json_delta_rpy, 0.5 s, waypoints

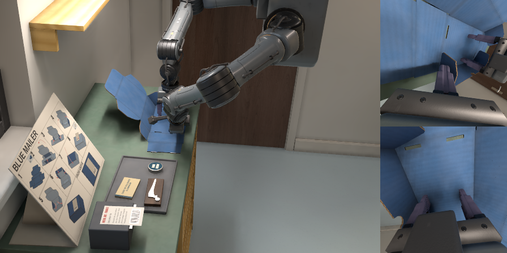R 431 2 15, 0 0 -100, 100 5 0, 70. L 383 133 43, 3 -67 -74, 4 -74 67, 0. Base. Camera 222 1694 993, 6 -86 -51, -100 -9 3

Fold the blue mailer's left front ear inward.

{"right": {"position": {"x": -2.1, "y": -0.8, "z": -7.8}, "rotation": {"roll": 0.1, "pitch": -0.3, "yaw": 0.0}}, "left": {"position": {"x": 5.2, "y": -55.4, "z": -9.2}, "rotation": {"roll": 0.0, "pitch": 0.0, "yaw": 0.2}}, "base": {"forward": 0.0, "left": 0.1, "turn_left": 0.0}}
